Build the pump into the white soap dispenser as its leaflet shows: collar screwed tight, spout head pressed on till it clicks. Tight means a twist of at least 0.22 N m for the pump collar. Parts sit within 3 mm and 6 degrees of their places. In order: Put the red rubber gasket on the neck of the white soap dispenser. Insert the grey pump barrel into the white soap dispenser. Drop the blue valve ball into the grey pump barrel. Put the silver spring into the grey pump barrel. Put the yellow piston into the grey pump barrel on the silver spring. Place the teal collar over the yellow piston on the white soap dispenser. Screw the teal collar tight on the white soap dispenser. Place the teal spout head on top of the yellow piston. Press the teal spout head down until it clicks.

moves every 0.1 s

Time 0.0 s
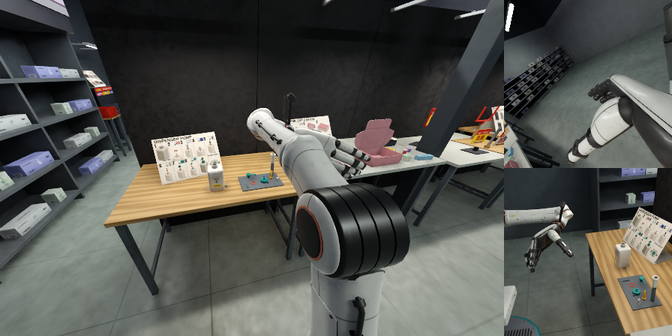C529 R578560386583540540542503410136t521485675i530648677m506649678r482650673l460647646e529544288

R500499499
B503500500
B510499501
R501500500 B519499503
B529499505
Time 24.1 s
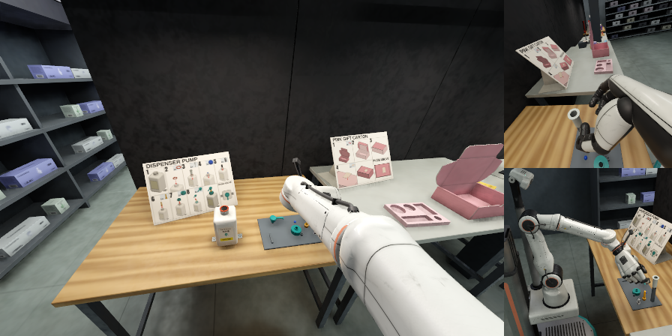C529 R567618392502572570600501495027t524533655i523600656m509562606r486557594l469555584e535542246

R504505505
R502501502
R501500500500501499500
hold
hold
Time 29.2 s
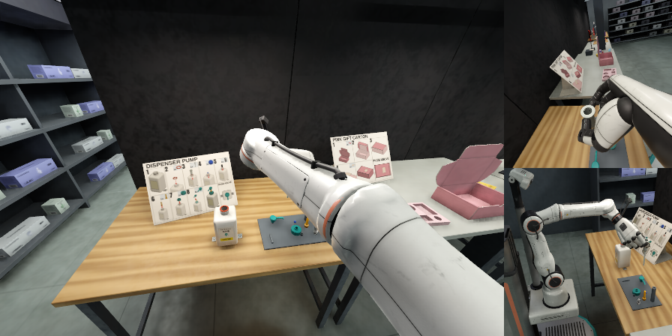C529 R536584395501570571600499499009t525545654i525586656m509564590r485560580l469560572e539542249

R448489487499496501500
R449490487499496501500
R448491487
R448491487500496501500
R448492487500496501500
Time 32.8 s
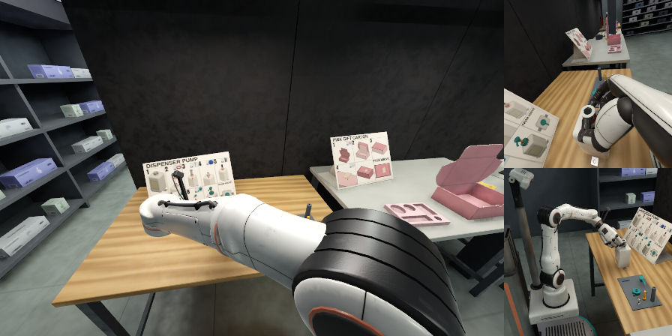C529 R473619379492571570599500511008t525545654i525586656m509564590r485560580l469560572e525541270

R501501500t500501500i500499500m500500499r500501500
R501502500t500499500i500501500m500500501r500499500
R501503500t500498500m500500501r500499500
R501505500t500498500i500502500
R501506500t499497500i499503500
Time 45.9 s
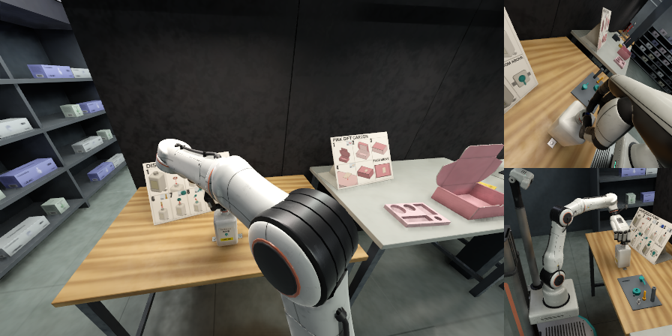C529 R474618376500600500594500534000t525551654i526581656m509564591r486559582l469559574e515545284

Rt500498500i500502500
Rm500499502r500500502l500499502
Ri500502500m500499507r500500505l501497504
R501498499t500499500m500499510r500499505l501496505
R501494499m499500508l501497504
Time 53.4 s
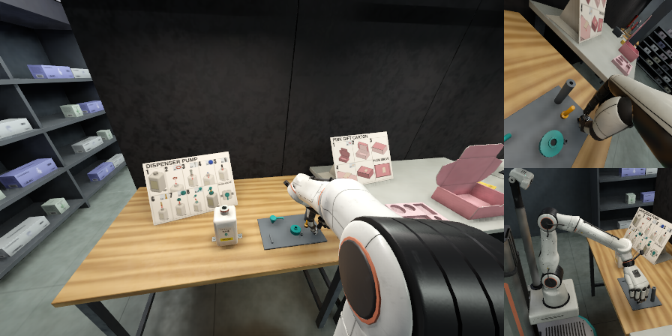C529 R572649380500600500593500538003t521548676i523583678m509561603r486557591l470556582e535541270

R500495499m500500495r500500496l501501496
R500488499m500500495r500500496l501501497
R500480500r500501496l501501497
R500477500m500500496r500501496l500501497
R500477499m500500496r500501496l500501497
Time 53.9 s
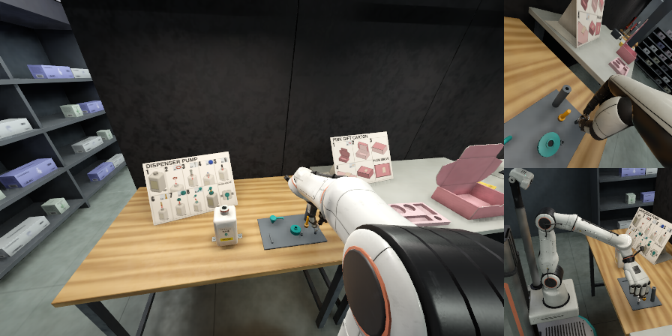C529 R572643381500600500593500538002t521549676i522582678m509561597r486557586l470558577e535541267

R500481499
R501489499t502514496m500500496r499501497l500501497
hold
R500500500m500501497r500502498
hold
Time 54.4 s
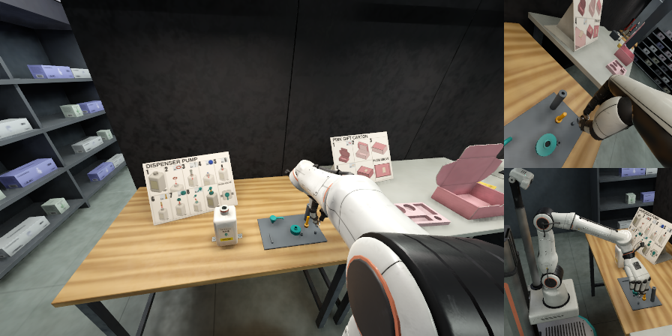C529 R572637380500600500593500538002t521549676i522582678m509562591r486558581l469559573e535541265

R498498500m500502498r500502499
R489492499
R478484498
R467479497
R458477497
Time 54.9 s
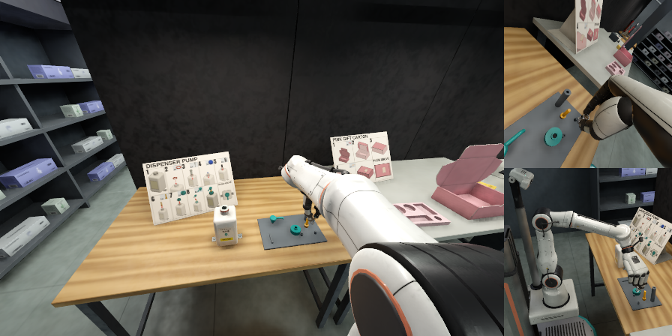C529 R563631380500600500593500538003t522549676i522582678m510564589r486560580l469559573e534541262

R454477498
R454478497
R453478497
R452478497
R452479497
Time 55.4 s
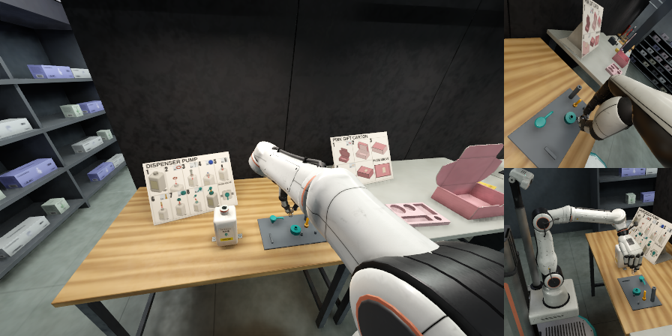C529 R540620379501600501593498537003t522549676i522582678m510564589r486560580l469559573e535540262

R453480497
R452480497
R452480498
R452482498499500502500
R452482497
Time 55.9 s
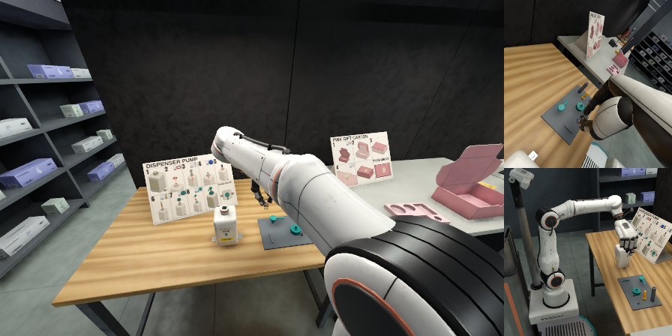C529 R512608377501600501593499537003t522549676i522582678m510564589r486560580l469559573e531541268

R452483497
R452484497
R451485497
R453487497
R458492497
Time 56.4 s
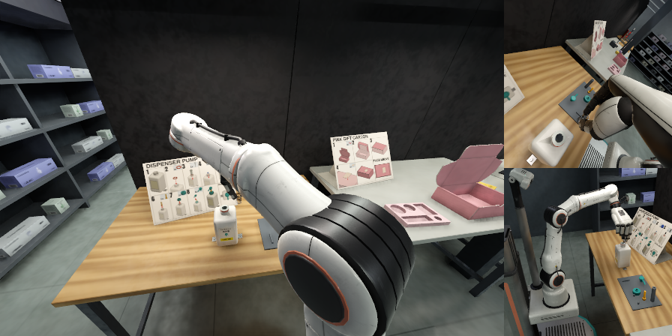C529 R486599376501600501593499537003t522549676i522582678m510564589r486560580l469559573e522543278

R465497498
R478502499
R489505499
R496504500
R499502500
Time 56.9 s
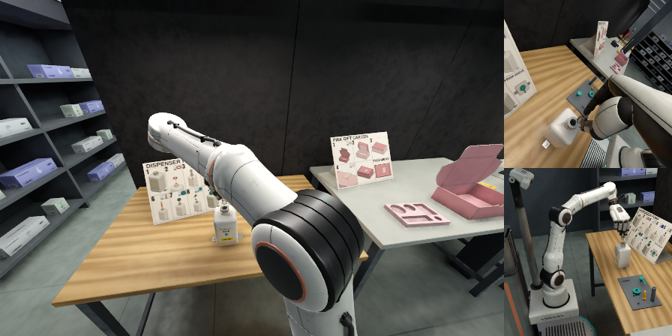C529 R474600375501600500593499537003t522549676i522582678m510564589r486560580l469559573e516545283

hold
hold
hold
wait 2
R502499499
hold
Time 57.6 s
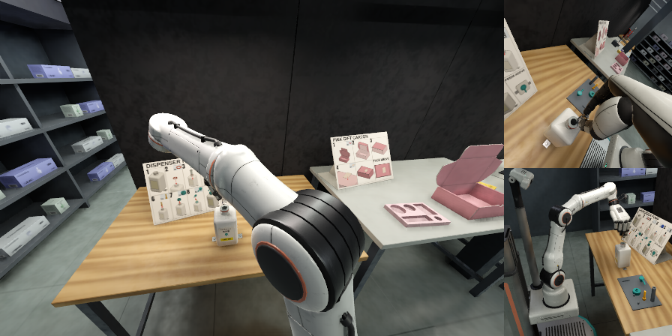C529 R474601375500600500593500538003t522549676i522582678m510564589r486560580l469559573e516545282

hold
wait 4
R503504501498500505500
R505509503496500510500
R507512505496500512500
R506511504496500512500
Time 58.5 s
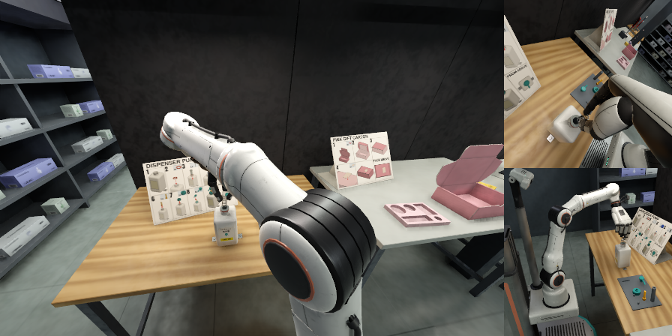C529 R475604376491600496592510537003t522549676i522582678m510564589r486560580l469559573e519544282

R505509503496500510500
R504506502498500508500
R503503501499500504500
R503500500
R503500500
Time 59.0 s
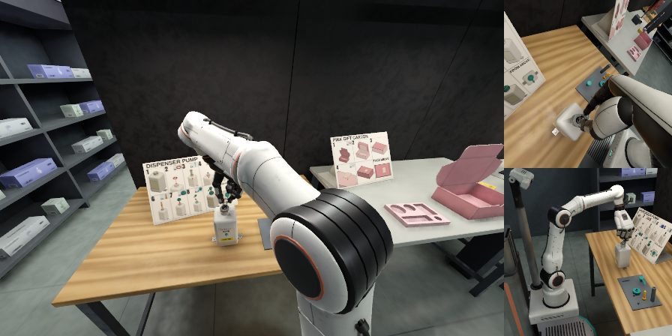C529 R476608377478597490590524536003t522549676i522582678m510564589r486560580l469559573e521544282

R503500500
R503500500
R502500500
R500500499501500498500
R498501499503500495500
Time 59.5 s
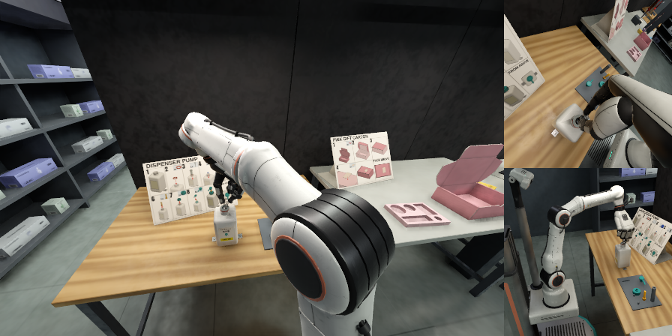C529 R476608378479597491590523536003t522549676i522582678m510564589r486560580l469559573e521544281

R495502497504500491500
R493503496505500488500
R493505496505500488500
R494507497504500489500
R497505498
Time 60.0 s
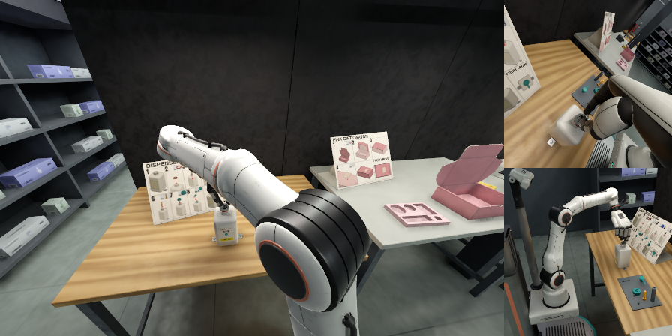C529 R474610377498600500593502538003t522549676i522582678m510564589r486560580l469559573e516545283

hold
R501499500500500500500
R501499500
hold
Rt501511497i502490497
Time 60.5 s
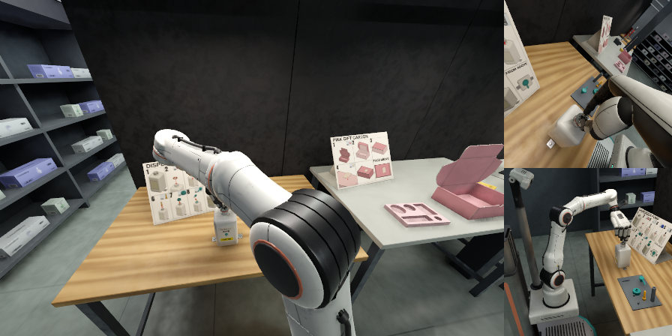C529 R474611377500600500593500538003t522549676i522582678m510564589r486560580l469559573e515545283

Rt500504499i500497499
Rt500499500i500501500
Rt500499500i500501500
Rt500498500i500501500
Rt500498500i499502500
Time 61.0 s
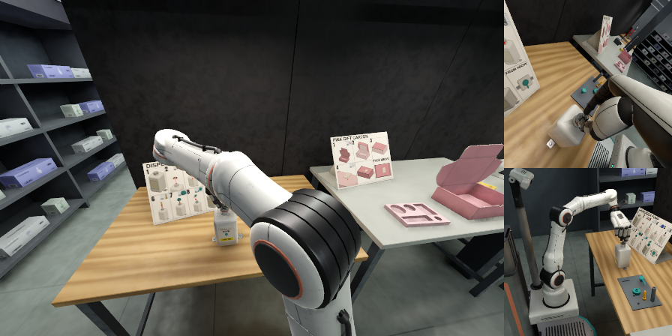C529 R474611377500600500593500538006t521547676i523585678m510564589r486560580l469559573e515545283

Rt500496500i499504500
Ri499504500m500499502r500499501l500499501
Rt500499500m500498507r500499502l501497504
Rm500499505r500498509l501496505
R501498499m499499509r499500507l501498507
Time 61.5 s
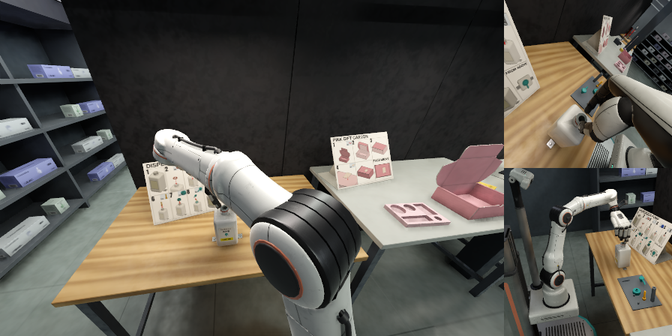C529 R474611377500600500593500538011t521544676i521590679m510562594r486559584l470556576e515545283

R501494499m499500506r500499504
R501490499m499501506r500500503l501499503
R502486499m500500503r500500503l500500503
R502484500t500499500m500500503r500500503
R501487499m500500503r500500503l500500502
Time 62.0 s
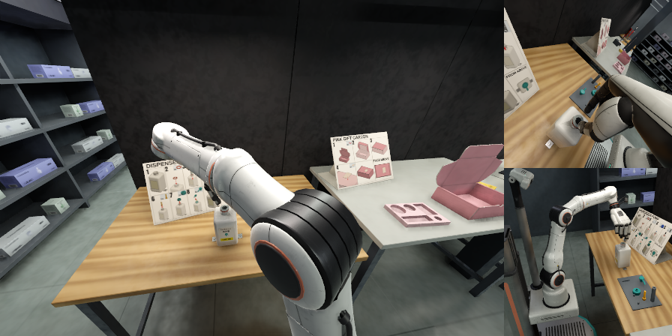C529 R474606377500600500593500538011t521544676i521590679m509562602r486558591l469555583e515545283

R501492499m500500503r500499502l501500502
Rr500499502
hold
R501499500
hold
R504499500
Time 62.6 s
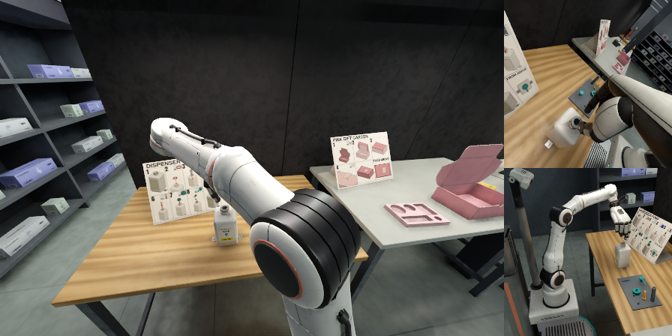C529 R474604377500600500593500538012t521543676i521590679m509562605r486557594l470555585e515545283

R515501501500501500500
R529502503500503500500
R542505504500504500500
R549509505500504500500
R552512506500504500500
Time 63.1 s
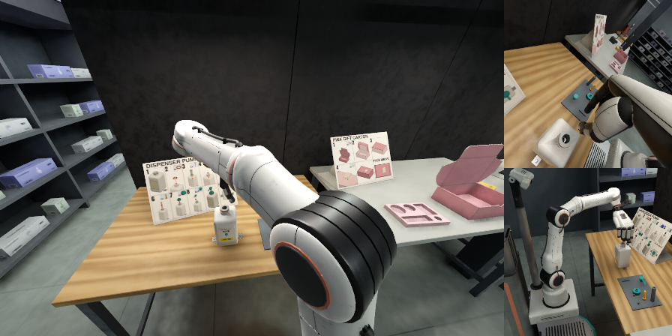C529 R490607379500600500594500533012t521543676i521589678m509562605r486557594l470555585e522543279

R553513506500504500500
R553514506500504499500
R552514506501505499500
R551515505501505499500
R551516505501504499500
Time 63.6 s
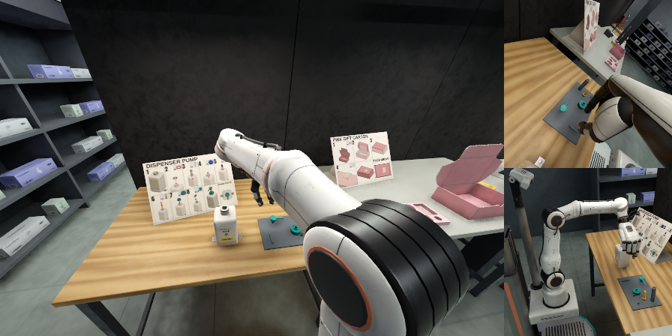C529 R518615382499600499597502526012t521543676i521589678m509562605r486557594l470555585e529541274

R551517506500504498500
R551517506500505498500
R550518506501505499500
R551520506501504499500
R549521506501504498500
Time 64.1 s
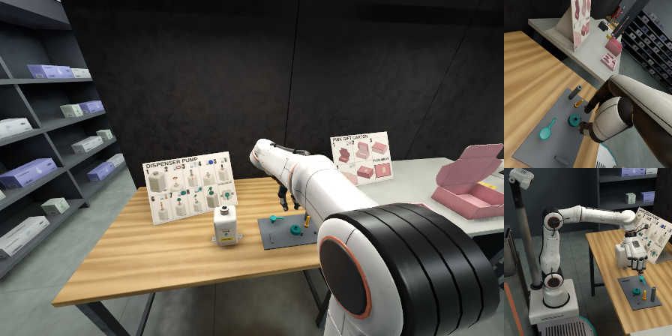C529 R542624385498600499598502519012t521543676i521589678m509562605r486557594l470555585e532541274

R547523505501504498500
R539523504501504499500
R532522503
R520517502500502498500
R510512501
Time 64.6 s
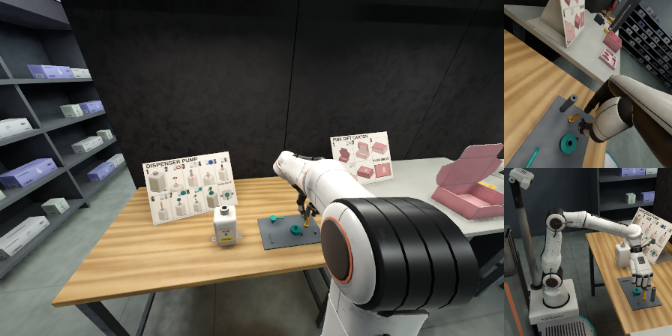C529 R563636387498600499599502513012t521543676i521589678m509562605r486557594l470555585e534542279

R503507501
R501503500
R500500500501500500500
hold
hold
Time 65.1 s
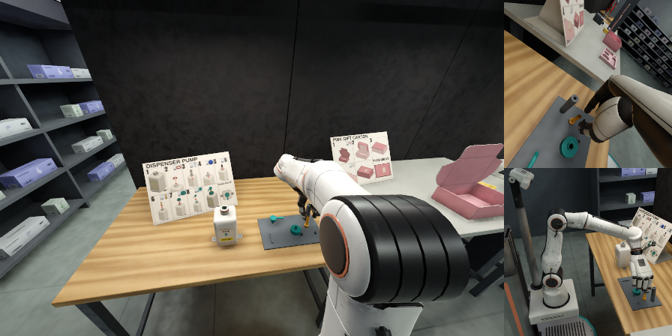C529 R565639388500600500599500512012t521543676i521589678m509562605r486557594l470555585e534542280

hold
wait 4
R499508503
R499516507
R500521506
R500519503
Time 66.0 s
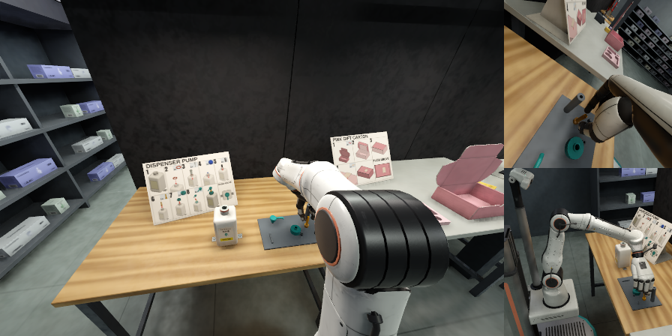C529 R564645390500600500599500512012t521543676i521589678m509562605r486557594l470555585e534543284

R500515500
R500510499
hold
hold
hold
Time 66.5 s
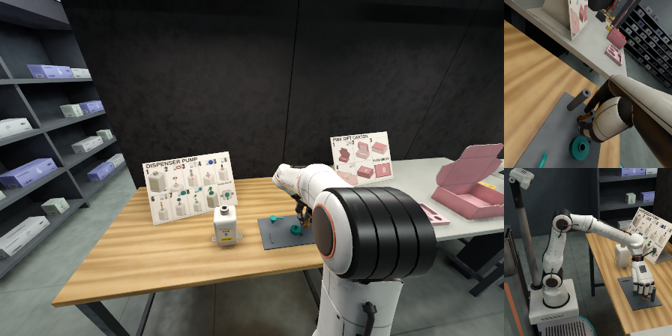C529 R564649390500600500599500512012t521543676i521589678m509562605r486557594l470555585e534544286

Rt500505500i501493500
hold
Rt500505500i501493499
Rt500504500i501493500
Rt500504500
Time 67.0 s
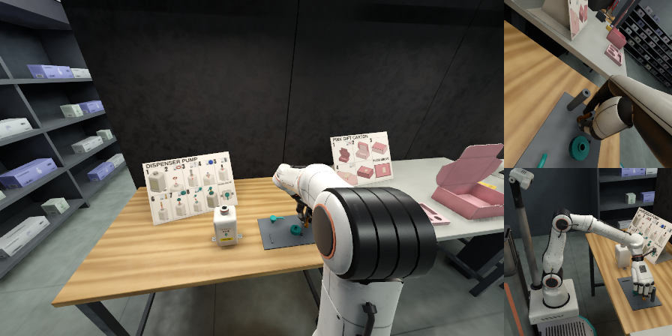C529 R564649390500600500599500512002t521548677i523582678m509562605r486557594l470555585e534544286

Rt500504500i501494500
Rt501504499i501495498l500500499
Rt501512496i502487495m500500497r500500496l500501497
Rt502520493i503481492m500500495l501500496
Rt502521493i503480492r500500496l501501496
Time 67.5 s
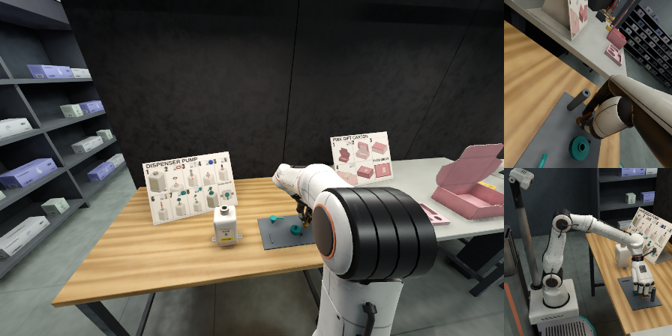C529 R564649390500600500599500512000t521551676i523577678m509562603r486557591l470556583e534544286

R500497499t503521493i503479492m500500495r500500496l501501496
R500492499i504479492m500500496r500500496l501501496
R500484500m500500496r500501496l500501497
R500478500m500500496r500501496l500501497
R501476499t505521493m500500496r499501496l500501497
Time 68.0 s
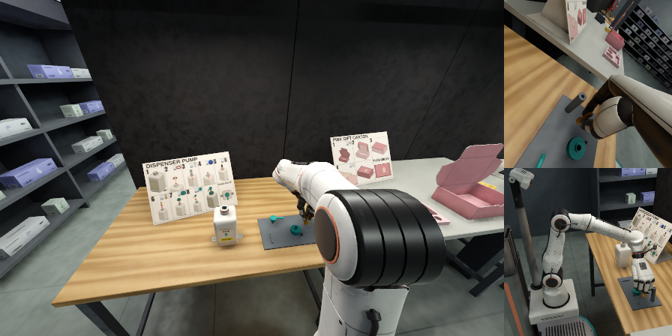C529 R564643390500600500599500512000t520551676i524577678m509562595r486558584l470558576e534543284

R501478499m500500496r499501496l500501497
R500484499m500501496
R500493499r500502498l500501498
hold
hold
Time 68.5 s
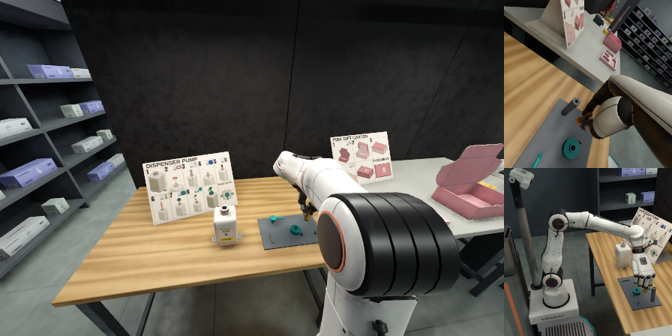C529 R564637390500600500599500512000t520551676i524577678m509563590r486559580l469559573e534543282

Rt505521493m500501499r499502499
R498498499
R488491498500499500500
R477482496500498500500
R465476493500497500500
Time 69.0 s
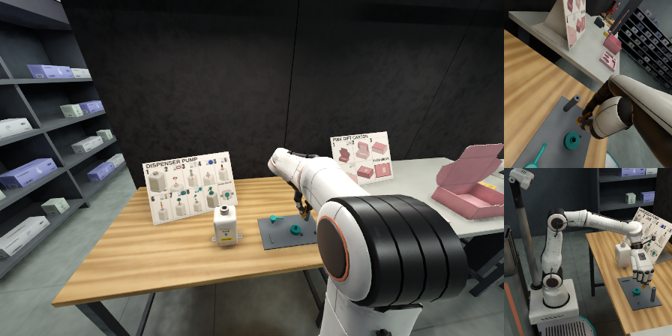C529 R557632389500600500599500514000t520551676i524577678m509564589r485561579l469559572e533542280

R457475491500497500500
R453475491499497500500t506521493
R452475492499497501500
R452476491499496501500
R452477491499496501500
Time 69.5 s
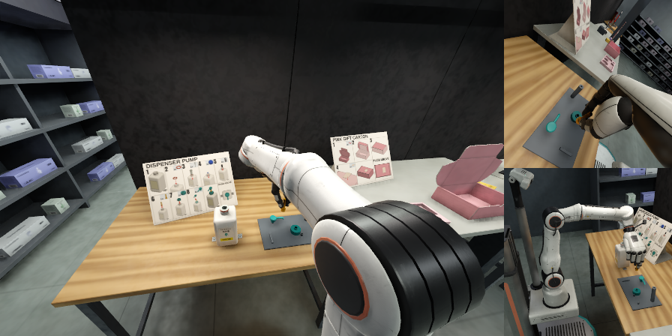C529 R534620385501600500598499519000t521551676i524577678m509564589r485561579l469559572e531541275

R452478491499496501500
R452478491500496501500
R451479491499496502500
R451479491499497502500
R451480492499497501500t507521493i502480492
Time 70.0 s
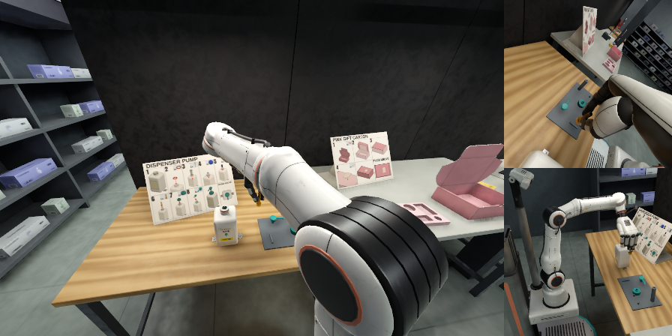C529 R508608381501600500597499526000t521551676i524577678m509564589r485561579l469559572e527542276

R450481491499496501500
R450483491499496501500
R451485491499496501500
R456490492499496502500
R462495494500497502500
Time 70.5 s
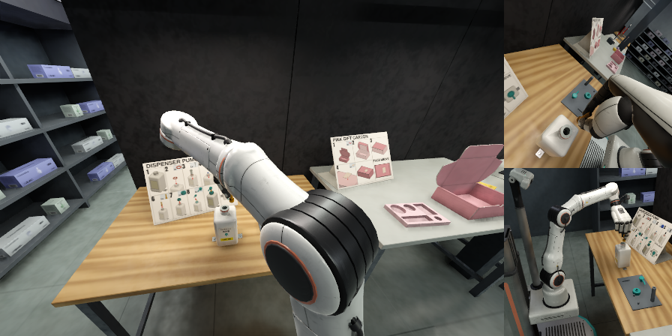C529 R480599376501600500594499533000t524551676i523577678m509564589r485561579l469559572e518544282

R475501496500498501500
R487505498
R496505499t502522492
R499502499
R501500499500499501500t501515495i502486495
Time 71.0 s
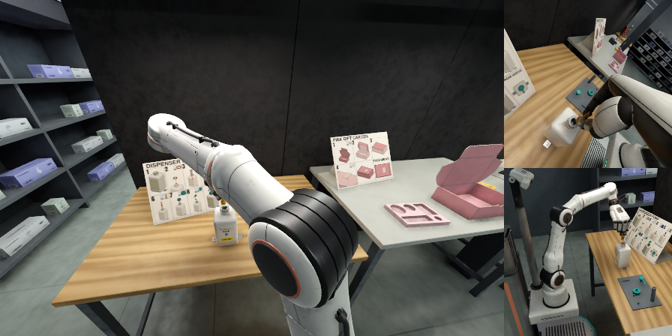C529 R474601375500600500594500534000t523551676i523577678m509564589r485561579l469559572e515545283

Rt501509497i501491497
hold
hold
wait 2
R502499500
hold
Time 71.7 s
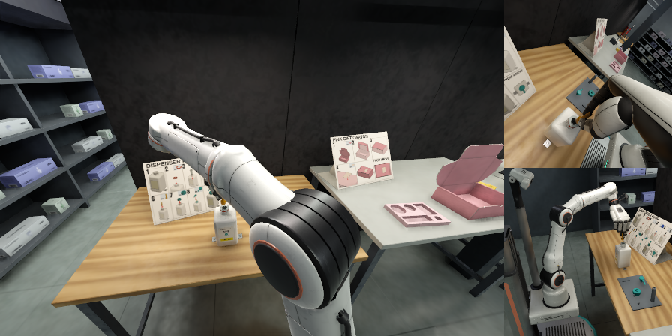C529 R474601375500600500594500535000t523550676i523577678m509564589r485561579l469559572e515545283

hold
R501499499
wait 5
R505507502497500506500
R509515504495500512500
R510516505496500514500t500511497i502490496
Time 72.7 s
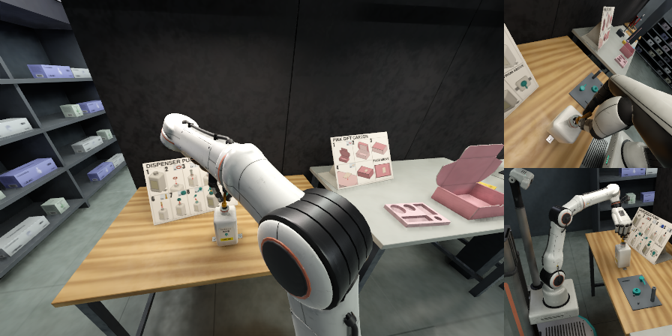C529 R475606376489599495593512534000t523550676i523577678m509564589r485561579l469559572e518545283

R506511503497500511500t500513496i502487495
R504505501499500506500t500515496i502485495
R504502501t502517495i503483494
Rt502519494i503481493
R503500500500500500500
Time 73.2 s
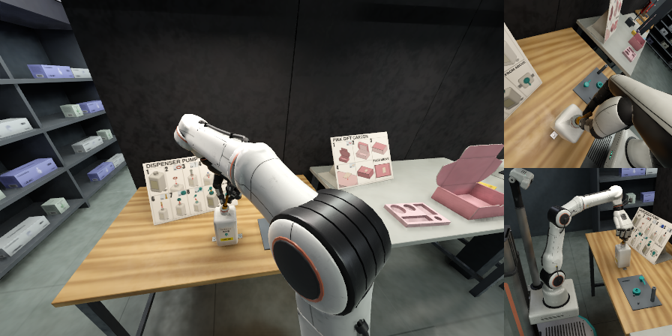C529 R476608377482598493592520534000t522551676i523577678m509564589r485561579l469559572e521544281

R503500500t502520493
Ri504480492
R500500499501500497500t503520493
R498501498503500494500
R495502497504500491500i502479491
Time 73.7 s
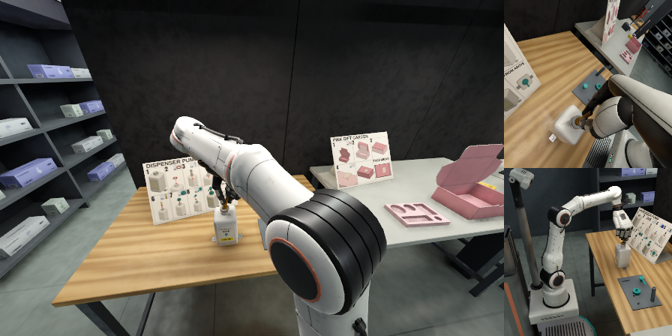C529 R477608377486599495593515534000t521552676i525577679m509564589r485561579l469559572e520544282

R494503497504500489500
R496502498
R499501499501500497500
hold
hold
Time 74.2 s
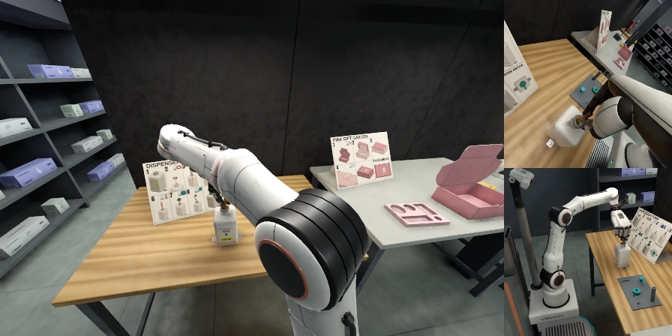C529 R475609377497600499594504535000t521551676i523577678m509564589r485561579l469559572e517545283

hold
R499501498501500497500
R497503498502500494500
R497505498502500494500
R499504499501500496500
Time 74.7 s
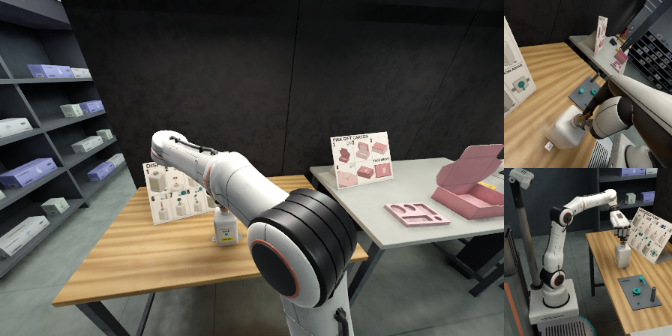C529 R474611376503600501594497535000t521551676i523577678m509564589r485561579l469559572e515545284

R501503499
hold
R501500499
hold
hold
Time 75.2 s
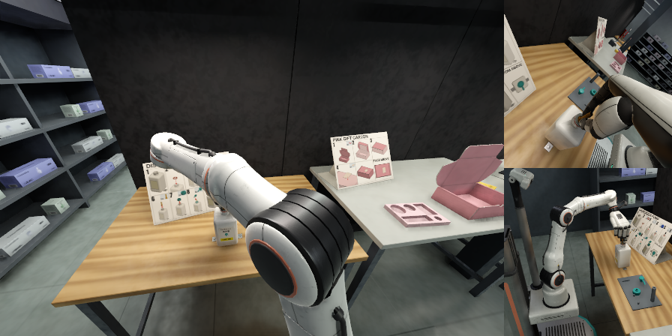C529 R474612376504600501594495535000t521551676i523577678m509564589r485561579l469559572e514546284

Rt504519494i503486495
Rt504512497i502493498m500498505
Rt502491502i501520504m499497531r500499502l500500501
Rt499456504i503549503m497521569r500500504l501499502
Rt497445502i507560500m499577578r500498507l501497507
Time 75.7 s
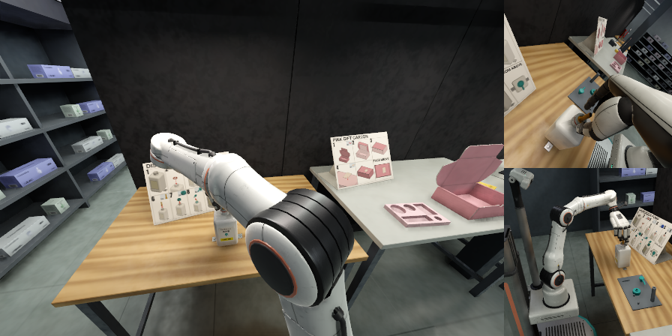C529 R474612376504600501594495535048t521524681i525615683m507572648r485561583l469558574e514546284

Rt500452497i507539497m501577549r500497511l501497509
Rt501475496i507523495l500499505
Rt501485497m501521500r500498505l500500502
Rm500513500r500500502l501500502
Rl501499504
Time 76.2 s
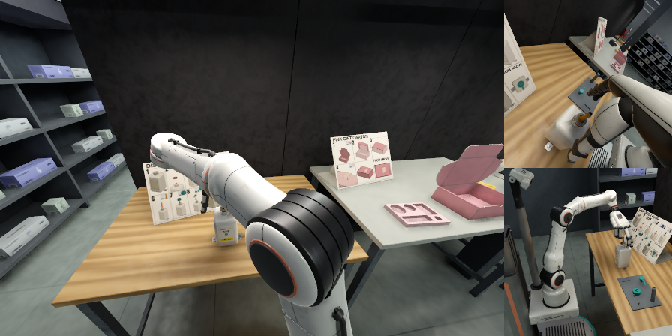C529 R474612376504600501594495535136t521485675i534648677m509648678r486557593l469556582e514546284

R501497500t500503501i500497501m500496500r500500501
R501486500t500509502i500491501m500488500
R503473499t500511501i500488500m500488500
R514465500500496501500t500512500i500491499m500489500
R527465501499492502500t500510500i500491500m500488500
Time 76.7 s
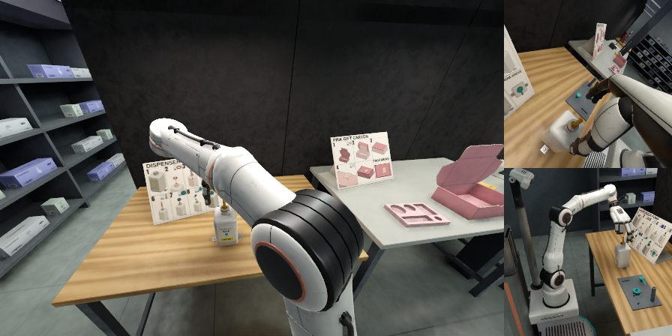C529 R478600376504600501592496539113t522499677i534634678m509633678r486557594l469555585e516545283

R542477502499487502500t500511500i500488500m500488500
R549493503499484502500t500511500i500488500m500488500
R553505503500483502500t500510500i500490500m500488500
R552511503500484501500t500510500i500488500m500488500
R550516503501484500500t500510500i500488500m500488500
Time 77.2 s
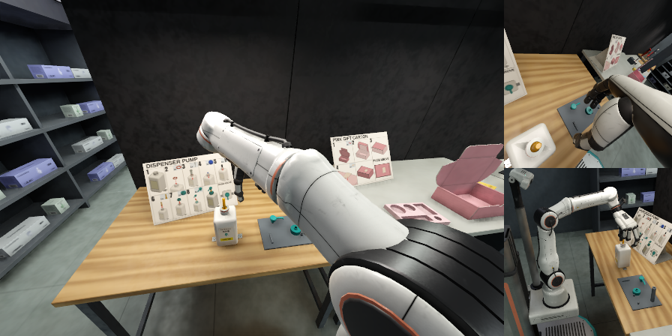C529 R503600378499600498577501564076t522516677i534614678m509612678r486557594l469555585e532541266

R549519503501484499500t500509500i500490500m500495500
R548521502502485499500t500509500m500496500
R548523503502486499500t500501500m500497500l501500499
R546526503502486499500t500507499i499494499m500494499r500501497l501501497
R544528503501486499500t500503500i500499500m501500500r501500500l501500500
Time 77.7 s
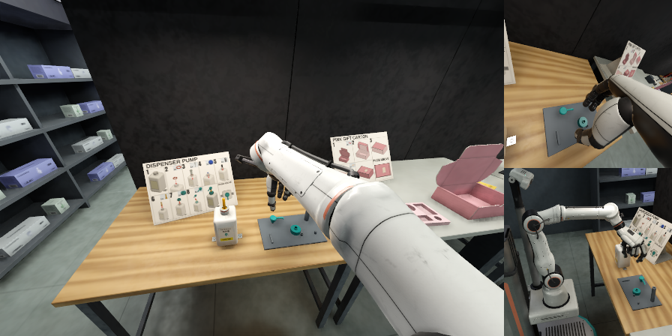C529 R528613380500600499555501584056t522526677i533603678m509604678r486557592l470556583e537541251

R543530502501486499500t500506499i500498499m500499499r500500499l501500500
R542532502502487499500t500499500i500503500m500503500r500500501l500500502
R539536502502488499500i500502500l500500501
R535538502501490500500r500500501
R527537502501492500500
